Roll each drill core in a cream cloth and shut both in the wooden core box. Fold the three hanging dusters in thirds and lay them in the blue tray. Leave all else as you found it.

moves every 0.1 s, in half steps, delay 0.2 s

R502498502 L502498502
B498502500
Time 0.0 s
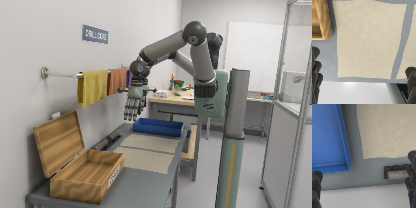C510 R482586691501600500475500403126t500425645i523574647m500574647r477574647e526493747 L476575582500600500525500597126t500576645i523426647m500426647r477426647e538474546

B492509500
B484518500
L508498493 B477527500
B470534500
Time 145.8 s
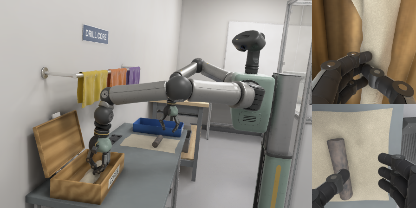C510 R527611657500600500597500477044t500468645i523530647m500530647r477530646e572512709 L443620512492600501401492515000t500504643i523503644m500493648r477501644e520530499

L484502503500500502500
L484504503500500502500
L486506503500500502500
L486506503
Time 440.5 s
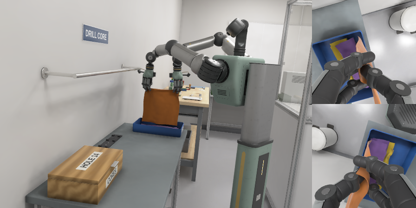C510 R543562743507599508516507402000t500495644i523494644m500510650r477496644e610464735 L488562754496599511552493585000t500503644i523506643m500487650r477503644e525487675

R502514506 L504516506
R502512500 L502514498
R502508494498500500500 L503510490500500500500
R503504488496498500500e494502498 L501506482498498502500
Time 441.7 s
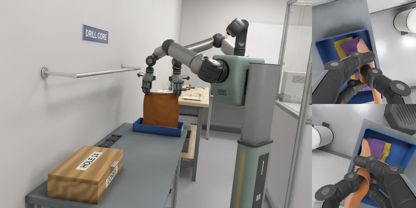C510 R542568738508600504519503402000t500495644i523494644m500510650r477496644e609466736 L487568747494600507549497587000t500503644i523506643m500487650r477503644e520486671

R500514474492498500500 L498512466492496502500
R499518476494498500500 L498516468494498502500
R499522476496498500500 L500520470496498502500
R499522476496498500500 L500520470496496502500
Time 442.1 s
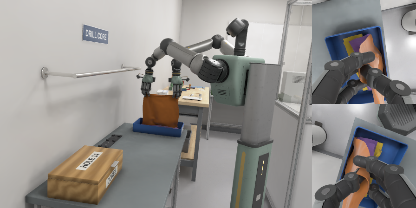C510 R541571732509600499521497402000t500495644i523494644m500510650r477496644e607468737 L486571740493600501547502588000t500503644i523506643m500487650r477503644e517485669

R499522476496498500500 L500520472496498502500
R499520480496498500500 L500520474496498502500
R501520482 L501518478
R501518482 L501516482
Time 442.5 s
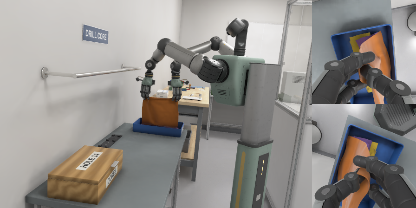C510 R541576728509599496522494403000t500495644i523494644m500510650r477496644e605472737 L486575734492600498545506589000t500503644i523506643m500487650r477503644e513486665

R501512486 L501510486
R503506490 L503506490
L502502494
R504500498
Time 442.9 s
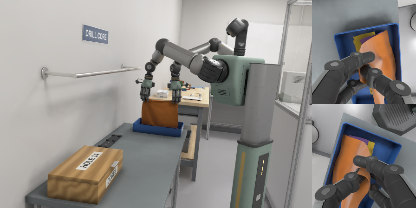C510 R540579724510599496523494403000t500495644i523494644m500510650r477496644e603474737 L485579731491600497545506589000t500503644i523506643m500487650r477503644e510486663

hold
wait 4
R502502496 L502500494500500502500
R501508490498502498500 L503504490
R501512484 L503510486500500502500
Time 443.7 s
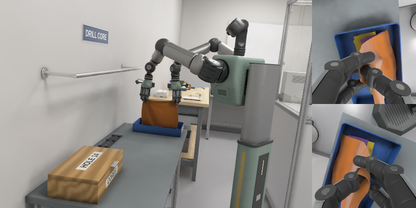C510 R540580724510599496523494403000t500495644i523494644m500510650r477496644e603474737 L485579730491600497545506589000t500503644i523506643m500487650r477503644e510487662

R501514482500500500500 L501514482
R501516482 L499516482
R501518484 L501516482
R501516488 L503516486
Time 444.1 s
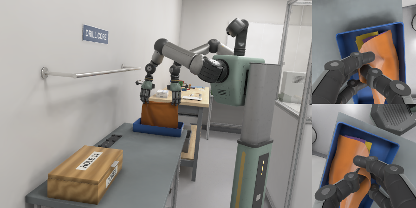C510 R540582721511599495522493403000t500495644i523494644m500510650r477496644e601476737 L485582728490599497545507589000t500503644i523506643m500487650r477503644e508487660

R502514492 L502514492
R502514500 L502512500
R504514506 L504512506
R505512512502500500500 L505512512
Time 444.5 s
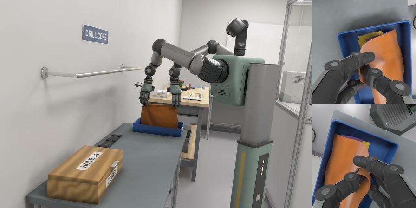C510 R540586719510599495522493403000t500495644i523494644m500510650r477496644e600479737 L485585725490599497545507589000t500503644i523506643m500487650r477503644e506488658

R505510518504500502500 L505512516502500498500
R505512520 L505512518504500498500
R507512518502500500500e498504500 L505512518
R507514518504500500500 L505512518504500500500
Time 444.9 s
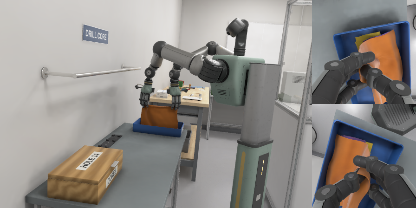C510 R540589721510599496522494403000t500495644i523494644m500510650r477496644e599480738 L485588728491600498545506589000t500503644i523506643m500487650r477503644e507491660

R505514520 L505514518
R505516520504500502500 L505516520502500498500
R505516522 L507516520502502498500
R507518522504500500500 L505516520504502498500
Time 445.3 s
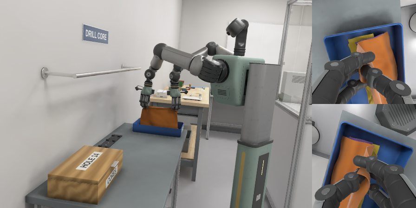C510 R541593726510600498522496403000t500495644i523494644m500510650r477496644e599481738 L486592732491600500545504589000t500503644i523506643m500487650r477503644e508494663

R507516520 L505516520e509530517
R507516518504498502500 L505516520504500500500e509538519
R505516520504500502500 L505518520504500498500
R505516522504500500500e497522510 L505516520
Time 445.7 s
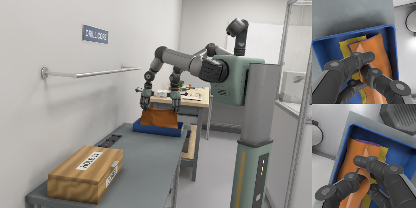C510 R541597731509600501522498403000t500495644i523494644m500510650r477495644e599484739 L486596737493600502545502589000t500503644i523506643m500487650r477503644e510499667

R505516520e499528514 L505516520504500500500
R507516520504500502500e501522512 L507516518504500500500
R505516520e500518508 L507514518504500498500
R505514518504500500500e500520508 L505512518
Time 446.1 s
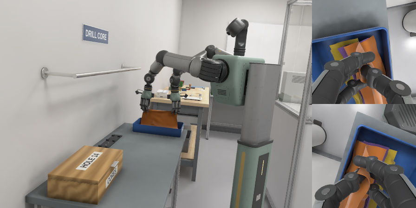C510 R542601736509600503523501403000t500495644i523494644m500510650r477495644e600487742 L487600742494600504545499589000t500503644i523506643m500487650r477503644e512504670

R505514516e500522508 L503514516502500500500
R505514518504500500500e501524510 L505514516504500500500
R505512518e501522510 L505512514
R503506508 L503506508502500498500
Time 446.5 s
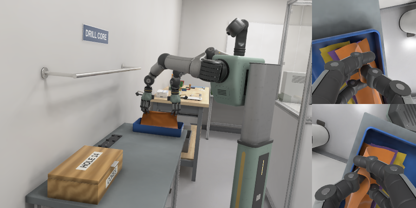C510 R542605740508600505523503403000t500495644i523494644m500510650r477495644e600491744 L487603747495600506545497589000t500503644i523506643m500487650r477503644e516508674

hold
R502498498
R502498498
hold
